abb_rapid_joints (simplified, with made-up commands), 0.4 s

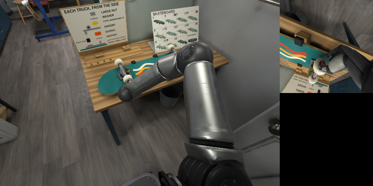R joints 114 29 33 106 40 54 137, 588 -188 102, 89 -44 -10, -1 19 -98, 15, tips 12 20 104, 13 58 105, 5 37 62, -9 34 55. Torso joints 791. Base. Head -25 52. Camera 119 -33 636, 56 -26 -79, -42 -91 0
MoveAbsJ [114.4,28.9,33.1,105.9,39.7,53.9,136.9], v10, fine, tool0;
g_MoveTo 14.6;
Set_thumb [12.3,20.1,104.4];
Set_index [12.7,58.2,105.1];
Set_middle [5.5,36.5,62.2];
Set_ring [-8.8,33.9,55.5];
Set_torso [790.5];
Set_base [0.0,0.0,0.0];
Set_head [-24.9,51.9];

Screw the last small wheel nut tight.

MoveAbsJ [100.5,-1.0,17.6,88.5,47.8,86.1,121.3], v300, fine, tool0;
g_MoveTo 14.2;
Set_thumb [12.4,19.8,104.4];
Set_index [12.6,58.4,105.1];
Set_middle [5.4,36.3,61.5];
Set_ring [-8.4,33.8,54.9];
Set_torso [789.4];
Set_base [-0.1,0.1,0.0];
